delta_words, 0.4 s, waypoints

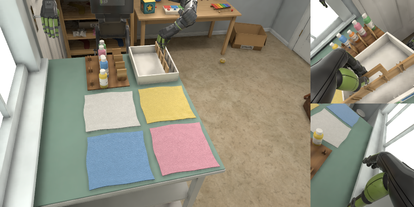R -455 620 1127, 0 100 0, 18 0 -98, 96, tips 15 -12 123, 21 106 124, 4 106 125, -13 107 122, -28 104 102. L 98 731 1229, -9 100 3, 98 8 16, 0, tips 16 -39 125, 21 -54 127, 5 -53 125, -12 -53 120, -27 -48 109. Base. Camera 1682, 5 70 71, 100 -7 0

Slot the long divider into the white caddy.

R right 0t500500500 L down 5 tipaway 0t501467484i498525488m499505497r500503498l500500500 B501500500
